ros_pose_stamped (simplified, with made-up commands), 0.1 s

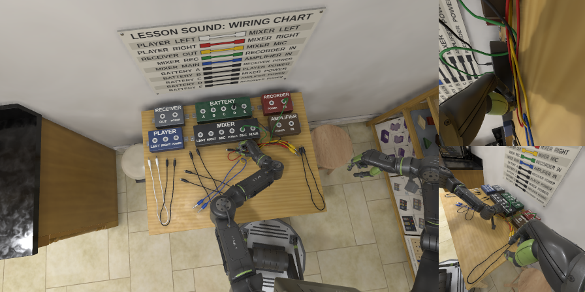R 496 -117 1077, -32 28 -90, 65 76 1, 6, tips 15 32 124, 15 62 126, 6 43 74, -10 40 66, -22 39 60. L 572 302 832, -7 79 -61, -99 -11 -3, 0, tips 14 -40 125, 16 -54 126, 6 -44 70, -10 -40 62, -21 -39 56. Base. Camera 337 359 1965, 21 3 -98, 13 -99 0
right_pose: {position: {x: 0.4962, y: -0.1167, z: 1.0771}, orientation: {x: -0.336, y: -0.915, z: -0.080, w: 0.207}}
right_gripper: {position: 0.0056}
right_thumb: {thumb_x: 0.0150, thumb_y: 0.0319, thumb_z: 0.1244}
right_index: {index_x: 0.0154, index_y: 0.0616, index_z: 0.1257}
right_middle: {middle_x: 0.0061, middle_y: 0.0434, middle_z: 0.0744}
right_ring: {ring_x: -0.0097, ring_y: 0.0400, ring_z: 0.0658}
right_little: {little_x: -0.0216, little_y: 0.0393, little_z: 0.0596}
left_pose: {position: {x: 0.5720, y: 0.3016, z: 0.8318}, orientation: {x: -0.674, y: 0.593, z: 0.320, w: 0.304}}
left_gripper: {position: 0.0000}
left_thumb: {thumb_x: 0.0145, thumb_y: -0.0398, thumb_z: 0.1253}
left_index: {index_x: 0.0161, index_y: -0.0540, index_z: 0.1262}
left_middle: {middle_x: 0.0062, middle_y: -0.0441, middle_z: 0.0703}
left_ring: {ring_x: -0.0097, ring_y: -0.0396, ring_z: 0.0621}
left_little: {little_x: -0.0208, little_y: -0.0392, little_z: 0.0556}
base: {forward: 0.0000, left: 0.0000, turn_left: 0.000}

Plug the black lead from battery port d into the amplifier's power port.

right_pose: {position: {x: 0.4962, y: -0.1165, z: 1.0771}, orientation: {x: -0.336, y: -0.916, z: -0.079, w: 0.206}}
right_thumb: {thumb_x: 0.0149, thumb_y: 0.0315, thumb_z: 0.1240}
right_index: {index_x: 0.0159, index_y: 0.0614, index_z: 0.1254}
right_middle: {middle_x: 0.0061, middle_y: 0.0435, middle_z: 0.0740}
right_little: {little_x: -0.0215, little_y: 0.0393, little_z: 0.0597}
left_pose: {position: {x: 0.5709, y: 0.3021, z: 0.8300}, orientation: {x: -0.674, y: 0.593, z: 0.320, w: 0.303}}
left_thumb: {thumb_x: 0.0164, thumb_y: -0.0559, thumb_z: 0.1195}
left_index: {index_x: 0.0190, index_y: -0.0361, index_z: 0.1198}
left_middle: {middle_x: 0.0062, middle_y: -0.0441, middle_z: 0.0668}
left_ring: {ring_x: -0.0097, ring_y: -0.0396, ring_z: 0.0587}
left_little: {little_x: -0.0205, little_y: -0.0402, little_z: 0.0540}
